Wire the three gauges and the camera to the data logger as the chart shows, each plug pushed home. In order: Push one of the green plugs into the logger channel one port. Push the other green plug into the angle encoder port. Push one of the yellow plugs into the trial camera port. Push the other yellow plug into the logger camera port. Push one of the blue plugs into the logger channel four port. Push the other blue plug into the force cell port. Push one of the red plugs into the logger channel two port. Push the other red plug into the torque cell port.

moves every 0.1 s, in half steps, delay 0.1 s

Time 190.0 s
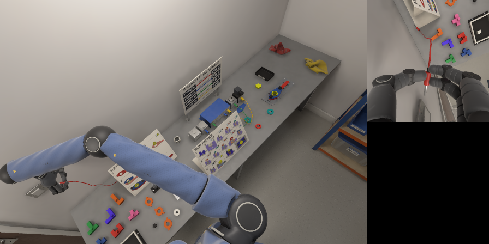C558 R291760322500600500523500403003t500486658i515511660m485513661e402654329

R505446497500514500500e494478476
R502450499500514500500e499472473
R504448499500514500500e495474472
R507442498500516498500e498480475
R507436498500522500500e500472475
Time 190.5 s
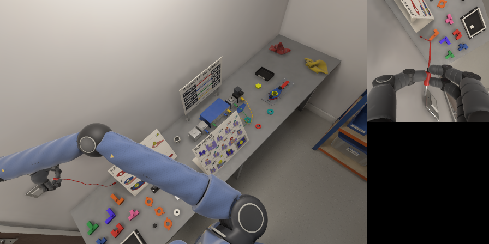C558 R292745323500600500509500400003t500486658i515511660m485513661e404643325

R509430496500530500500e503466472
R514424495500536498500e506462467
R514418493500542498500e505462464
R514414493500546500500e505460464
R514416493500546500500e507460463
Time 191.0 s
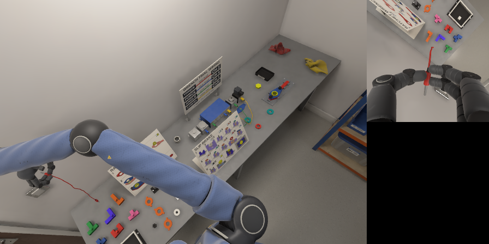C558 R295722323500600501471500404003t500486658i515511660m485513661e409627319

R516422494499542498500e507464456
R512440493499532498500e500476459
R508462494500522498500e498488468
R505480497
R502494499500502500500
